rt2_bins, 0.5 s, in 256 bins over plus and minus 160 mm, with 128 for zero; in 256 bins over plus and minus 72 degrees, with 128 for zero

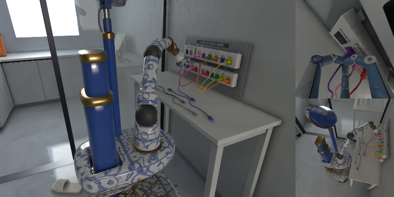R 571 417 116, 65 2 -76, 30 -93 23, 1, tips 0 -10 133, 5 3 130, -8 6 133. Base. Camera -255 -726 443, 37 84 -39, 91 -41 -1

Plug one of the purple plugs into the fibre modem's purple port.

0 136 127 127 128 128 128 255 128 128 128 128 128 128 128 128 128 128 128 128
